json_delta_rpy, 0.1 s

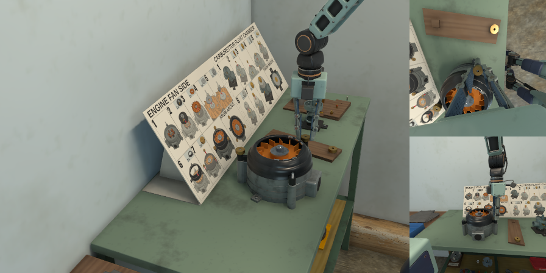R 426 -242 130, 0 0 -100, -98 -18 -1, 26. Base. Camera 139 925 807, 41 -76 -50, -90 -44 -6

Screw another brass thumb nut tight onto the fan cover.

{"arm": {"rotation": {"roll": 0.6, "pitch": 0.2, "yaw": -11.1}, "grip": 0.00}}
